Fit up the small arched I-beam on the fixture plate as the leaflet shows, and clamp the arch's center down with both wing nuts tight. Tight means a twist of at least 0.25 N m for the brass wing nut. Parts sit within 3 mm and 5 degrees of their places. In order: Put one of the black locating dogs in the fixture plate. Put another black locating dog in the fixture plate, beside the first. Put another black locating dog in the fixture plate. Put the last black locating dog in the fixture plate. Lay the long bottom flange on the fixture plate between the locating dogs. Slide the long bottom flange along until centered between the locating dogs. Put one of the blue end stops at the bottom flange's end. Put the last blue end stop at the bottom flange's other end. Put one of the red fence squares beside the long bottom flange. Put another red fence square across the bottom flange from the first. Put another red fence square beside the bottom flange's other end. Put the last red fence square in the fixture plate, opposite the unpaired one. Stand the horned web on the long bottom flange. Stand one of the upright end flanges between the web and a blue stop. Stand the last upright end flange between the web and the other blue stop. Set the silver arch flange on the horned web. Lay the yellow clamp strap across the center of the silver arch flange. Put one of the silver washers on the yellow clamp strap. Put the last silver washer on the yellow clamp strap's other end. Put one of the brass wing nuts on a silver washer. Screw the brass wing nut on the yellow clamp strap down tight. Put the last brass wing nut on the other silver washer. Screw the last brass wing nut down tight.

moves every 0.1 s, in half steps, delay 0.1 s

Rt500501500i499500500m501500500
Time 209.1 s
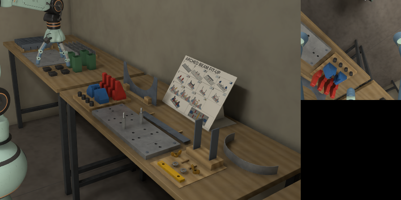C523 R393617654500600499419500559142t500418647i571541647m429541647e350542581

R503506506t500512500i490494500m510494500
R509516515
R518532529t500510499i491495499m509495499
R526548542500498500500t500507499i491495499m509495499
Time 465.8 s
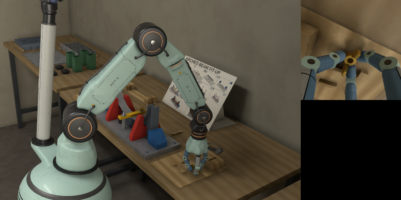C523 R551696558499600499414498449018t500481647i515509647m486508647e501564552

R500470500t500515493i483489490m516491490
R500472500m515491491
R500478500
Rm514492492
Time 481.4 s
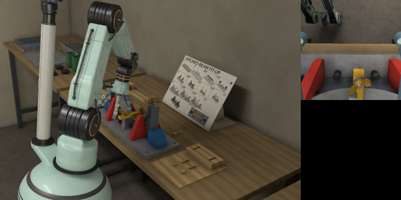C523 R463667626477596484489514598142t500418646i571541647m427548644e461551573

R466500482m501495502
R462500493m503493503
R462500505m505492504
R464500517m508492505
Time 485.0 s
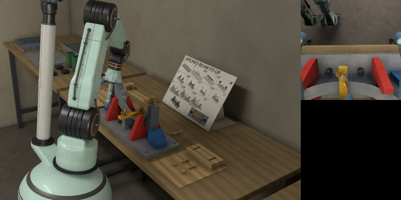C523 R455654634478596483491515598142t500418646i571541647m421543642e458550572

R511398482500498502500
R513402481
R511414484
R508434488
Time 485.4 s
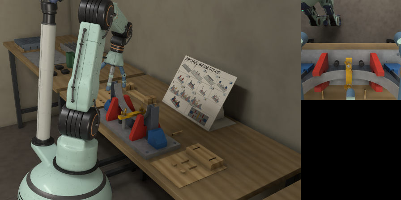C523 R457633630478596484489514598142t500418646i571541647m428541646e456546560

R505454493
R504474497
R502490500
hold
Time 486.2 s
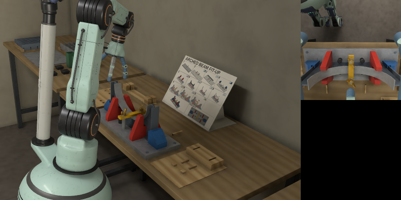C523 R458624628478596483489515598142t500418646i571541647m428541646e455545556

hold
hold
hold
hold
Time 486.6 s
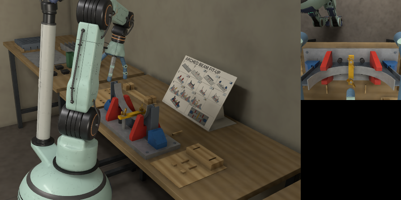C523 R458624628478596483489515598142t500418646i571541647m428541646e455545556

done
